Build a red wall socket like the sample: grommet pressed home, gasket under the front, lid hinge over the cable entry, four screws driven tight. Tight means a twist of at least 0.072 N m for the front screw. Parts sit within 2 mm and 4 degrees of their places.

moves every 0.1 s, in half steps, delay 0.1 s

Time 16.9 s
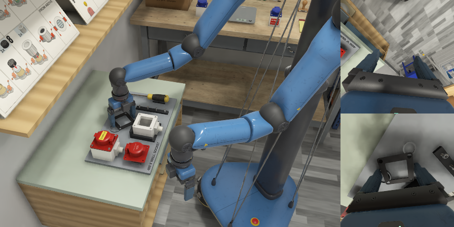C545 R447758497496600496581505559089e522681524 L507735398500600500546500411094e580686428

hold
hold
hold
hold
hold
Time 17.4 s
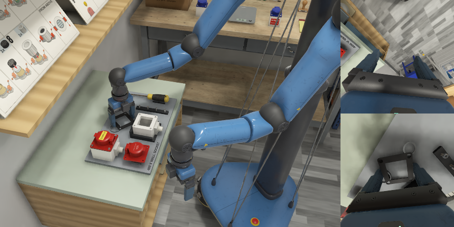C545 R447758497497600497581504559083e522680524 L507735398500600500546500411094e580686428

hold
hold
R500476503500494500500
R497450502500486500500
R498438501502478499500
R504436499502470499500
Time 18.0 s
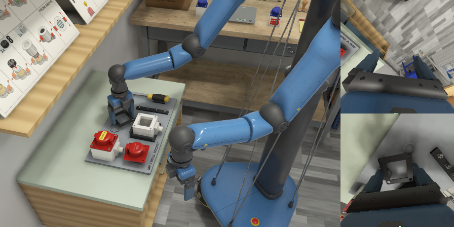C545 R446753497497600497577505563080e523681524 L507735398500600500546500411094e580686428

R512438493502468499500
R523446488503468498500
R540464480503468498500
R556482471502468499500
R570494463502468499500
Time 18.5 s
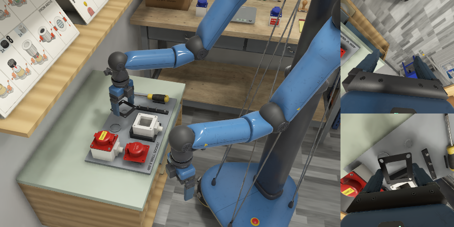C545 R452738495499600498555502583080e527683524 L507735398500600500546500411094e580686428

R579498459502468499500
R579500459502470499500
R570500463502472499500
R545500477502482499500
R520500490502492499500
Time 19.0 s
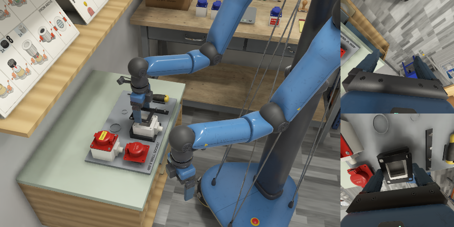C545 R472737484499600500528500596080e541690523 L507735398500600500546500411094e580686428

hold
hold
R500500500
hold
hold
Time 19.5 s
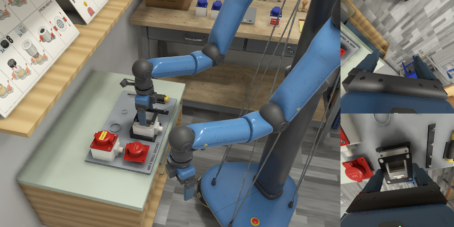C545 R474737483500600501525499597080e542690523 L507735398500600500546500411094e580686428

hold
hold
hold
R494520499498500501500
R489536498
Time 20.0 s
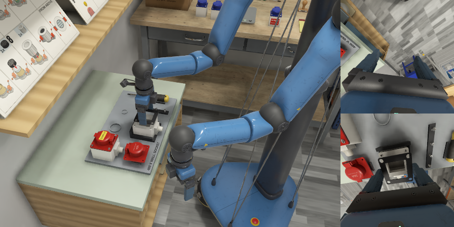C545 R474738483500600500525500597080e542690523 L507735398500600500546500411094e580686428

R492530499
R496518498
hold
R502502499500500500511
hold
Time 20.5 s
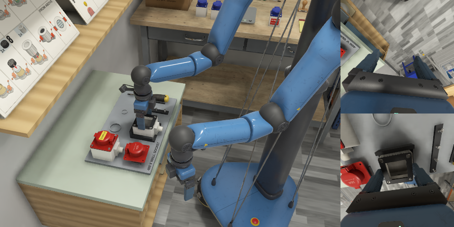C545 R473744482500600500525500597080e542690523 L507735398500600500546500411094e580686428

hold
hold
hold
hold
hold
hold
